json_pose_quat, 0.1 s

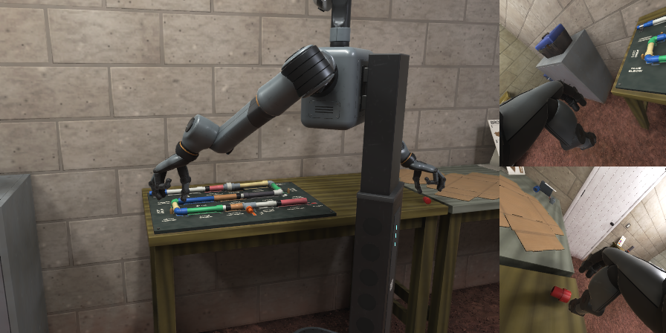R -228 -419 66, -24 -6 -97, -94 -25 25, 56, tips 17 10 124, 27 83 125, 6 83 125, -13 40 67. L 385 456 185, 0 1 -100, -99 -14 0, 56, tips 16 -11 123, 27 -83 124, 6 -83 124, -13 -40 67. Base. Camera -360 1380 543, 46 -86 -23, -88 -47 0
{"right": {"position": [-0.228, -0.419, 0.066], "rotation": [0.100, 0.787, -0.604, -0.076], "gripper": 0.056, "thumb": [0.017, 0.010, 0.124], "index": [0.027, 0.083, 0.125], "middle": [0.006, 0.083, 0.125], "ring": [-0.013, 0.040, 0.067]}, "left": {"position": [0.385, 0.456, 0.185], "rotation": [0.004, -0.754, 0.656, 0.004], "gripper": 0.056, "thumb": [0.016, -0.011, 0.123], "index": [0.027, -0.083, 0.124], "middle": [0.006, -0.083, 0.124], "ring": [-0.013, -0.040, 0.067]}, "base": [0.000, 0.000, 0.000]}

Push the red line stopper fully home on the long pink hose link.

{"right": {"position": [-0.226, -0.421, 0.058], "gripper": 0.049, "thumb": [0.017, 0.016, 0.124], "index": [0.027, 0.079, 0.125], "middle": [0.006, 0.078, 0.125]}, "left": {"middle": [0.006, -0.084, 0.124]}}
